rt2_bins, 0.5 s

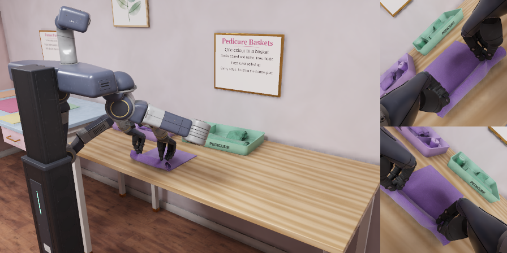R 424 -88 61, -15 3 -99, 98 16 -15, 0, tips 16 37 125, 26 50 125, 4 51 125, -13 47 121, -28 49 109. L 416 72 58, -9 -3 -100, -98 18 8, 0, tips 17 -41 124, 19 -55 127, 4 -49 125, -13 -47 122, -28 -49 110. Base. Camera -721 -1155 751, 75 58 -32, 61 -79 -2

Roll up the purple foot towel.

0 142 128 126 129 149 128 255 128 128 128 128 128 128 128 128 128 128 128 128 128 128 128 144 128 128 129 155 128 255 128 128 128 128 128 128 128 128 128 128 128 128 128 128 128 128 128 128
